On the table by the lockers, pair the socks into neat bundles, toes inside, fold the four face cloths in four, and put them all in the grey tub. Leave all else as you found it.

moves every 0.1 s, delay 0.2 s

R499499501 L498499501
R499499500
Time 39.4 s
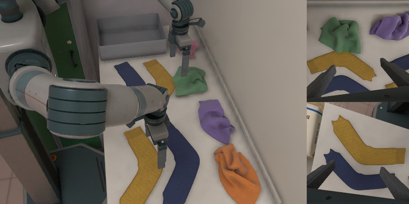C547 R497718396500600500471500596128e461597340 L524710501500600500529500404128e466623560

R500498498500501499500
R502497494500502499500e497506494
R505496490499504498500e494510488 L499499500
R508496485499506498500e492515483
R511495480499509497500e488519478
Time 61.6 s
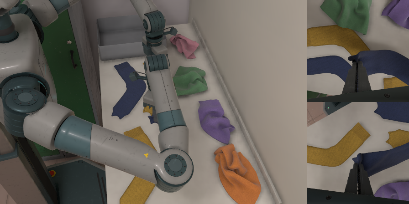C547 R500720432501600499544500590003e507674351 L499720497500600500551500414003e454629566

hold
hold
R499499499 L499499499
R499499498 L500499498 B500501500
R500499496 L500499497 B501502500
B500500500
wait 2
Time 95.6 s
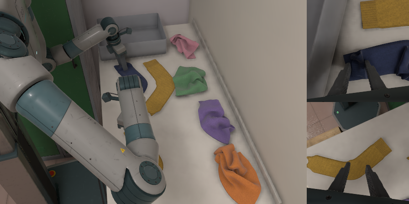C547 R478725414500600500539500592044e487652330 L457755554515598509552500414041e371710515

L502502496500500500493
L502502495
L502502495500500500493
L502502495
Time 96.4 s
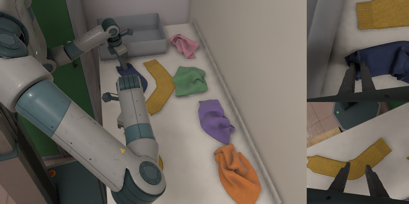C547 R478725414500600500539500592044e487652331 L459755551515598509552500414014e373710514

L501502495499500500495
L501503496499500500495
L501503497
hold
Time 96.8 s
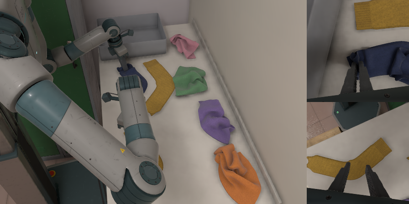C547 R478725414500600500539500592044e487652331 L459755550515598509552500414007e373711513

hold
L499502499
hold
hold
L499503499
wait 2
L499498497502500498500
L500492494505501496500
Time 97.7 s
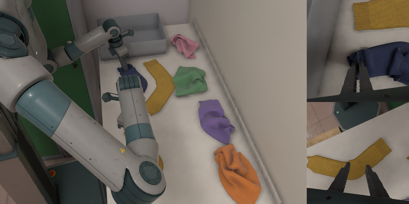C547 R478725414500600500539500592044e487652331 L460755550515598509552500414007e373711513

L502483489508502493500
L504476484510503491500
L505473480510504491500
L506473477510506491500
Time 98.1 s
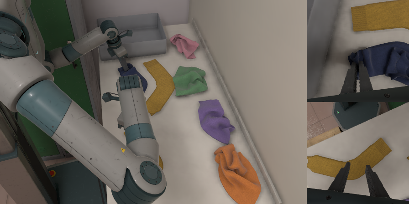C547 R479725414500600500539500592044e487652330 L460752547520597514551502414007e371711511

L507475475509508493500
R499499501 L508479473508509495500
L509483471506510497500
L509487469505510499500
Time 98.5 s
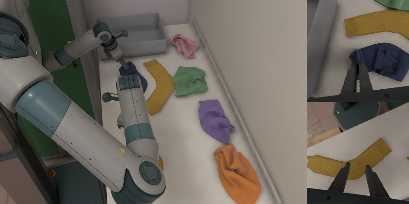C547 R478725414500600500539500592044e487652330 L462744540531592523545507411007e365711505

L509491468504511501500
L510495467503512502500
L510501467501512504500
L510507468500513505500
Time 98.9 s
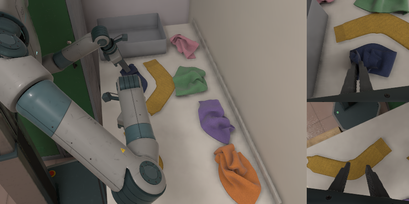C547 R478725414500600500539500592044e487652331 L465740529534591524534512407007e364711502

L509513470498512507500
L508517472496511507500
L506519477495509508500
L504520481495507508500
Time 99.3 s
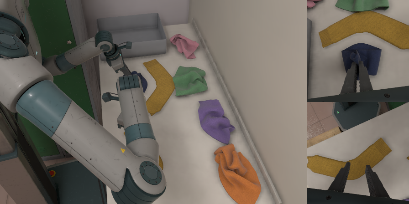C547 R478725414500600500539500592044e487652331 L469743518532593520521514403007e368711501

L503518486495505507500
L502514490496503505500
L501509495497502503500
L499504498
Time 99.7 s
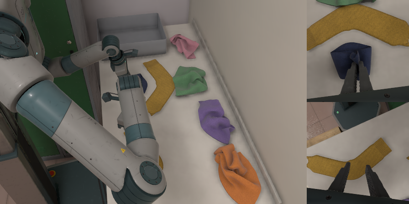C547 R478725414500600500539500592044e487652331 L470749512525596513512510401007e373711500

hold
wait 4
L499501501
L499501502
hold
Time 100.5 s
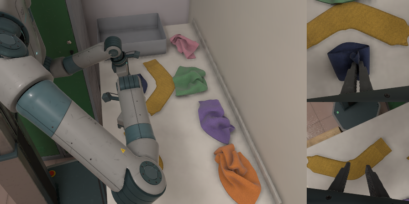C547 R478725414500600500539500592044e487652331 L471751511523597511511509401007e374711500

hold
hold
L499499495497501499518
L500499490495501499527
L501499486494502499500
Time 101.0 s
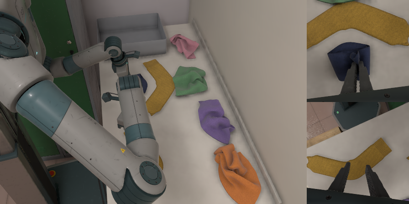C547 R478725414500600500539500592044e487652331 L471751512523597511511509401007e374711500

L501499485495502499500
L501499485495501499500
L501499485496501499500
L502499484
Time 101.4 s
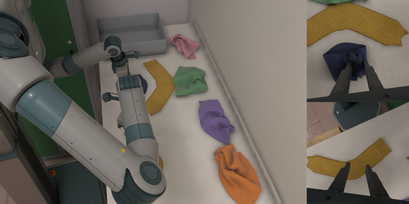C547 R478725414500600500539500592044e487652331 L471751507524597505509503400034e374711499

L502499483
L501499483
L501499484
L501498488
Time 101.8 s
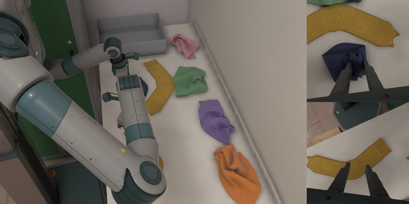C547 R478725414500600500539500592044e487652331 L472751502524597502509500400034e375711496

L500496492500500499500
L500492495500500498500
L499488497500500496500
L499483498500500495500
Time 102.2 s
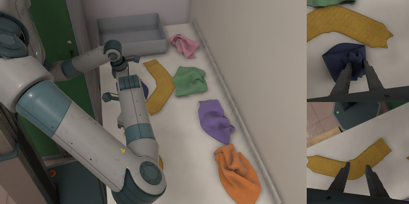C547 R478725414500600500539500592044e487652331 L472750498524597502509500400034e375711494

L499481499501500495500
L499485499501500496500
L499491500
hold
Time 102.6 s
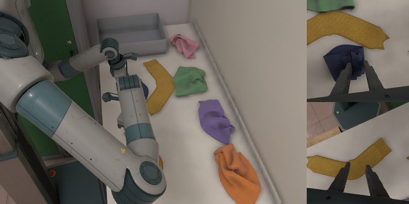C547 R478725414500600500539500592044e487652331 L472745497529596502509500400034e373711493

hold
hold
hold
hold
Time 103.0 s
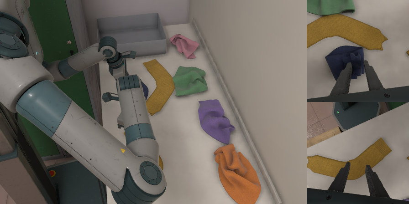C547 R478725414500600500539500592044e487652331 L472743497531595503509500400034e373711493

hold
L499499501500499500504
L499498502500496500500
L499497503500492500510
L499495505500487501500
L499494507500482502510
